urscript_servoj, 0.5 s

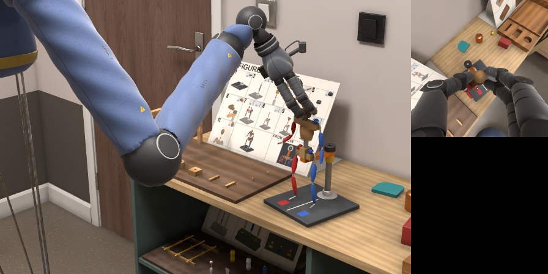R joints 14 36 -21 116 46 -103 113, 747 -462 291, 42 -34 -84, -70 -72 -6, 23, tips 0 -25 177, 15 22 178, -15 20 178. Torso joints 921. Base. Camera -439 -1601 825, 56 75 -35, 80 -61 -1
servoj([0.2388, 0.6203, -0.3583, 2.0211, 0.8006, -1.7936, 1.9748])
rq_move(216)
set_thumb([0.000, -0.025, 0.177])
set_index([0.015, 0.022, 0.178])
set_middle([-0.015, 0.020, 0.178])
set_torso([0.921])
set_base([0.000, 0.000, 0.0000])

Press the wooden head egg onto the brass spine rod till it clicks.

servoj([0.2392, 0.6215, -0.3592, 2.0229, 0.8004, -1.7947, 1.9768])
rq_move(182)
set_thumb([0.000, -0.034, 0.177])
set_index([0.015, 0.032, 0.178])
set_middle([-0.015, 0.032, 0.178])
set_base([0.000, 0.000, -0.0001])
